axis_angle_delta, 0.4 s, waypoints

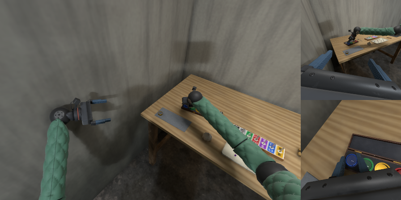R 966 -238 47, 63 1 -78, 1 -100 -1, 34. L 672 266 236, 44 -88 -19, -88 -38 -29, 110. Camera 147 4 765, 76 4 -65, 5 -100 0

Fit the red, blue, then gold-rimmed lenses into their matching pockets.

right position: 0.1 0.1 -0.6; gripper: 0.0
left position: 0.0 0.0 0.0; rotation: -0.13 -0.99 -0.06 0.1
